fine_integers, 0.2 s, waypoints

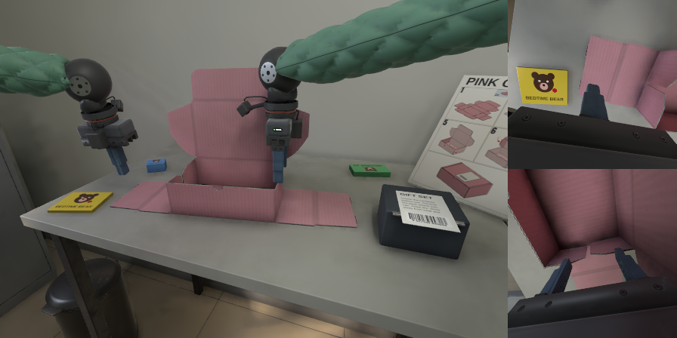R 768 -111 88, 1 0 -100, 100 9 1, 76. L 702 265 81, 15 -2 -99, 9 -100 3, 0. Base. Camera 225 -213 321, 88 27 -39, 28 -96 -3
76808,-11071,8751,21181,23095,99,7638,70225,26546,8145,31070,1390,2366,0,0,0,0

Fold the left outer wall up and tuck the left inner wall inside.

76545,-11090,7308,21240,23147,37,7753,72584,30580,5194,31117,1413,311,0,3,12,6
